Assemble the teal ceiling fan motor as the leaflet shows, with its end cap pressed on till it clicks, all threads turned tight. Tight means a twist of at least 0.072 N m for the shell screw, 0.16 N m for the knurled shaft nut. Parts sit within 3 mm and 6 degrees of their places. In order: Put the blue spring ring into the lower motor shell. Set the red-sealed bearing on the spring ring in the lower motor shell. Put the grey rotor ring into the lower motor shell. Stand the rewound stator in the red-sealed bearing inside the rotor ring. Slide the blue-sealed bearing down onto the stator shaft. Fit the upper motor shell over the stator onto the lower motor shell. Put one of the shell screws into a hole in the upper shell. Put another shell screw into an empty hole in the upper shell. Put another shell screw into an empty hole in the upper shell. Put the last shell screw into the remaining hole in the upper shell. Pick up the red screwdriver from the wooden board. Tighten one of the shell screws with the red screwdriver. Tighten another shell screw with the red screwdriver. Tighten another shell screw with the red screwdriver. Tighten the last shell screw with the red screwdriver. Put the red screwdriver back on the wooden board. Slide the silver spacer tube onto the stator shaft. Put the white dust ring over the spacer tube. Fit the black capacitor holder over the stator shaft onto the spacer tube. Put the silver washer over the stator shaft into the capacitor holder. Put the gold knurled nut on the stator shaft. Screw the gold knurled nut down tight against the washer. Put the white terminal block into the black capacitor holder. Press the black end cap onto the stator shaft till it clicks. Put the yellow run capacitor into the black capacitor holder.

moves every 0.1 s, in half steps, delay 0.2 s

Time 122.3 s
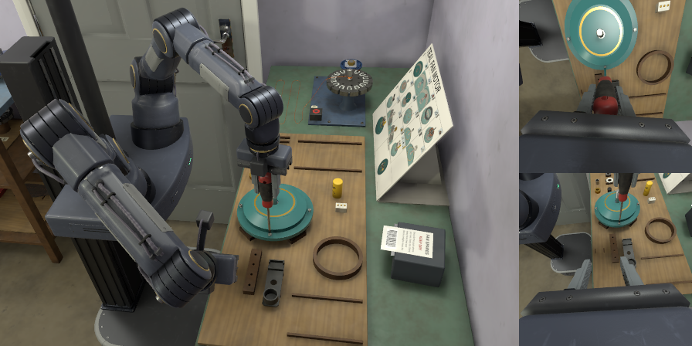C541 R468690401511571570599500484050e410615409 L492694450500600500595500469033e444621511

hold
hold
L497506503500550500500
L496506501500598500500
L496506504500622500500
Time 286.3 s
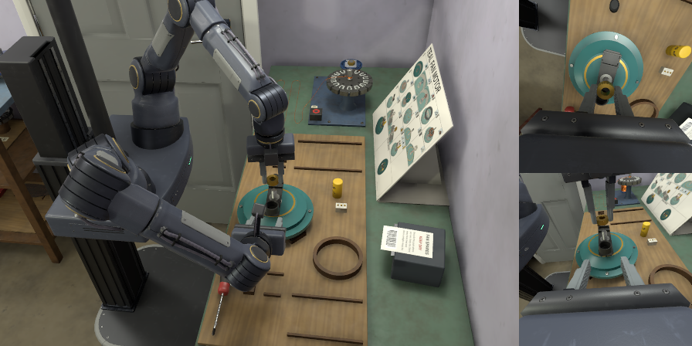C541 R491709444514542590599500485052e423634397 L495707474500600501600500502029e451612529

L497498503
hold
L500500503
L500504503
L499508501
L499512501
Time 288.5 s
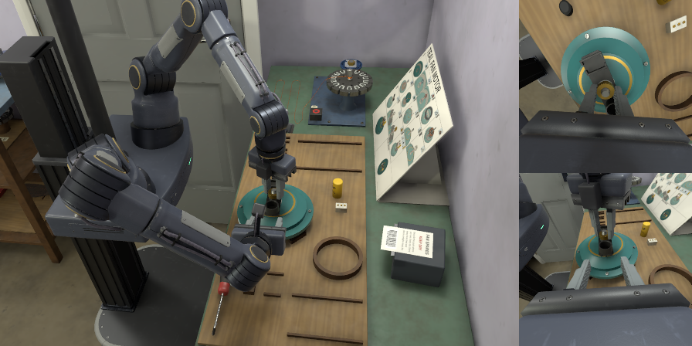C541 R491709444514542590599500485052e423634397 L495717473500600500575500433029e459617530

L500502503499620499500
L499502501499620499500
L499502501500622500500
L500502500500620500500
L499502501500620500500e532526522
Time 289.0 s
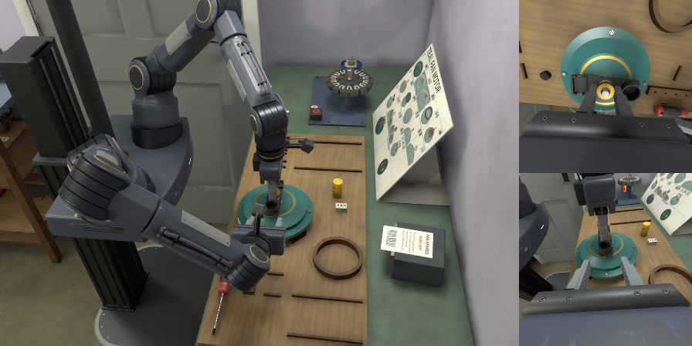C541 R491709444514542590599500485052e423634397 L495717473500600500477500403029e467621537

L499502501500620500500
L499502501499620501500
L499502501499622501500
L499502501500622500500
L499502501500622500500
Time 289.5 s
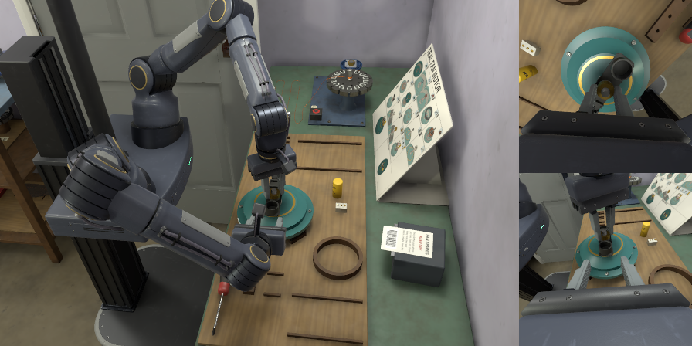C541 R491709444514542590599500485052e423634397 L495717474500600500404500473029e474627542

L499502501500620500500
L499502501500620500500e524532513
L499502501500612500500
L499502501499570501500
L499502501499530501500
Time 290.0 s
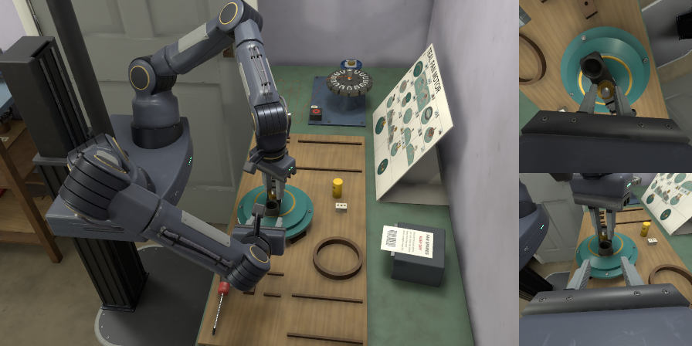C541 R491709444514542590599500485052e423634397 L495717473500600501431500573029e479633546

hold
hold
L499498501
hold
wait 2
L499498501500500500510
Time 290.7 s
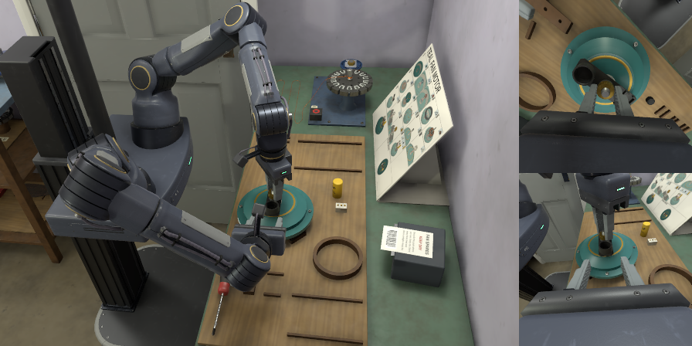C541 R491709444514542590599500485052e423634397 L496717473499600500457499590029e481635547

L499498501500500500507
hold
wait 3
L497498503500496500500
L497494503499462499500
L497488503499416499500
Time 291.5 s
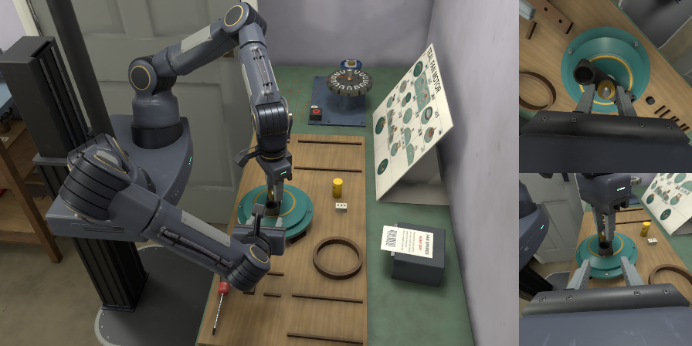C541 R491709444514542590599500485052e423634397 L496717473499600500457499590036e481635547

L497482503500388500500
L499482501500382500500
L499488501500382500500e481478485
L499494501500382500500e483482485
L500498503500380500500
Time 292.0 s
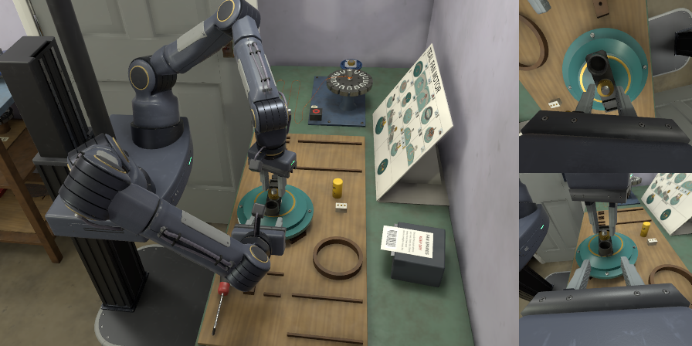C541 R491709444514542590599500485052e423634397 L495714473500600500409500541036e476629545

L499498501500382500500
L497498503500380500500
L497498503500382500500
L498498504500380500500
L500500503500382500500e479488481
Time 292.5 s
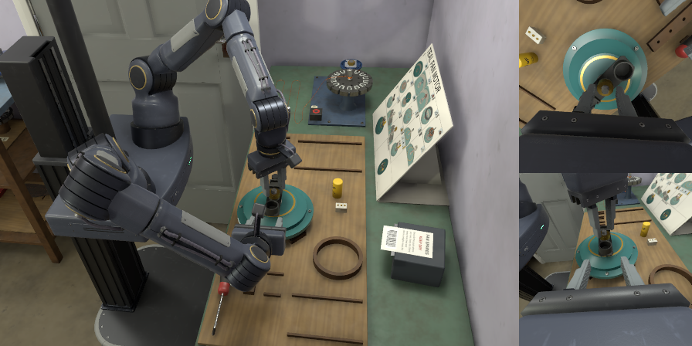C541 R491709444514542590599500485052e423634397 L495714473500600500421500439036e470623541

L499500501500382500500
L499498501500380500500
L497496503500382500500
L499498501500380500500
L499504501500382500500
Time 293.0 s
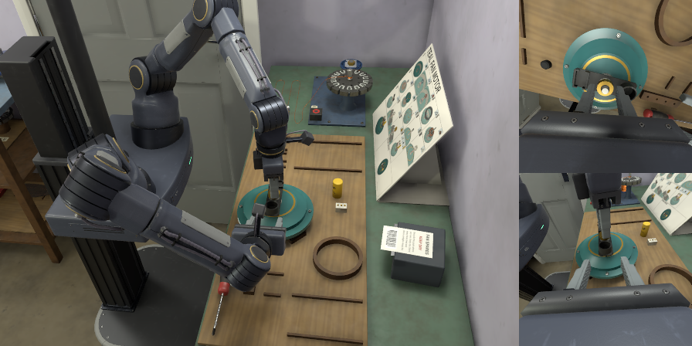C541 R491709444514542590599500485052e423634397 L495714473500600500515500401036e464619535

L499512501500382500500e481496474
L497514503500380500500e481498474
L498514504499384499464e478500471
L497510503501420499500e482502478
L499504501500466500500e495502489
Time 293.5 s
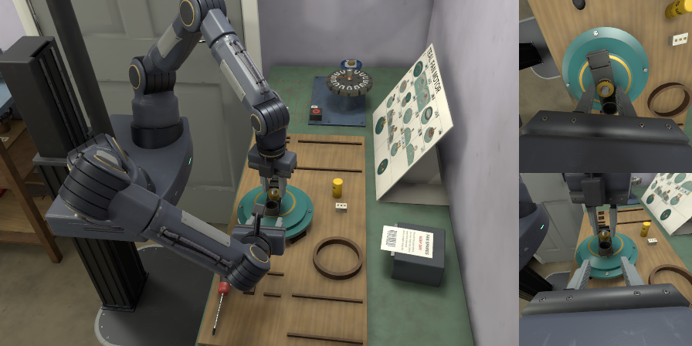C541 R491709444514542590599500485052e423634397 L495716473500600500594501467036e457616529

hold
hold
hold
L500498503500504497500
L500498503499538499500
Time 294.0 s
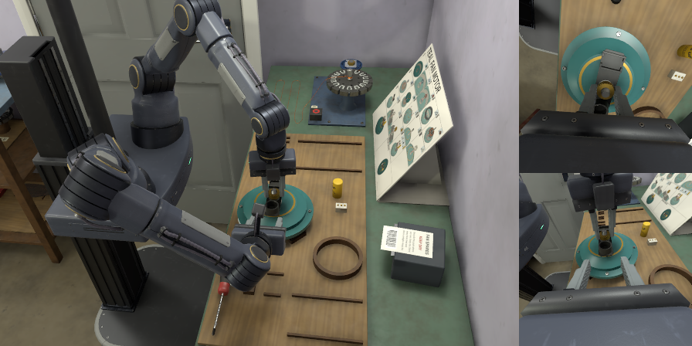C541 R491709444514542590599500485052e423634397 L495717473499600500600501502029e455616526

L500498503500584500500
L500498503500610500500
L499498501499618499500
L499498501499620499500e533514529
L499498501499620499500
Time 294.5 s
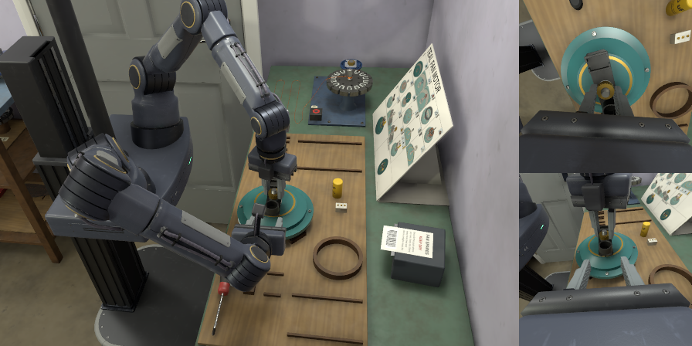C541 R491709444514542590599500485052e423634397 L495717473500600500584501445029e458617529

L500498503500616500500
L499498501500618500500
L499498501500618500500
L499498501499618501500
L499498501499618501500
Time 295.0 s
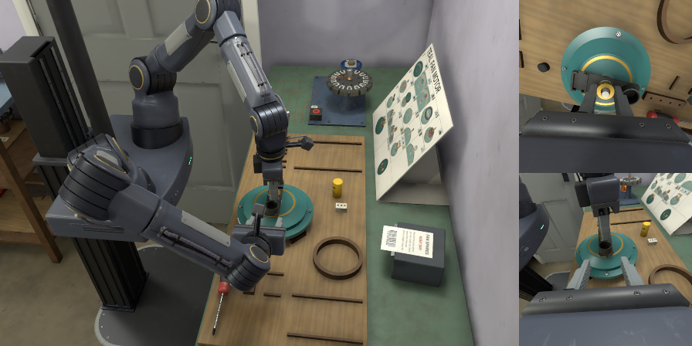C541 R491709444514542590599500485052e423634397 L495717473500600501491501400029e466621536

L499498501500620500500e529524522
L499498501499618499500
L499498501499618501500
L499498501499620501500
L499498501500620500500
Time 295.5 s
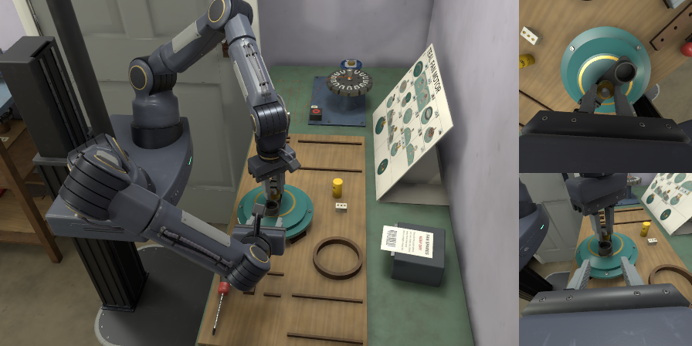C541 R491709444514542590599500485052e423634397 L495717474500600500409500460029e472625541

L497500500500618500500
L497500500500618500500e524530513
L499500501499620501500
L499500501499616501500
L497498500500580500500
